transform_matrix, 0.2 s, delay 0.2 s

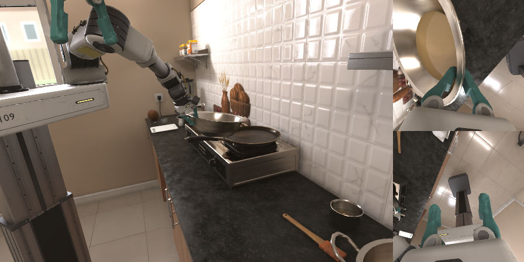R 455 -88 592, 0 0 -100, 0 -100 0, 72. L 330 423 310, 25 32 -91, -56 -72 -41, 4. Camera 772 -334 543, -47 83 -30, 88 47 -8
right matrix: 1.000 0.001 -0.001 0.455 0.001 -1.000 -0.001 -0.088 -0.001 0.001 -1.000 0.592; gripper: 0.072
left matrix: 0.792 -0.559 0.246 0.330 -0.611 -0.723 0.322 0.423 -0.002 -0.405 -0.914 0.310; gripper: 0.004

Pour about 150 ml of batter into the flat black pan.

right matrix: 1.000 0.001 -0.001 0.455 0.001 -1.000 -0.001 -0.086 -0.001 0.001 -1.000 0.592
left matrix: 0.788 -0.598 0.149 0.350 -0.616 -0.761 0.203 0.494 -0.008 -0.252 -0.968 0.320; gripper: 0.000
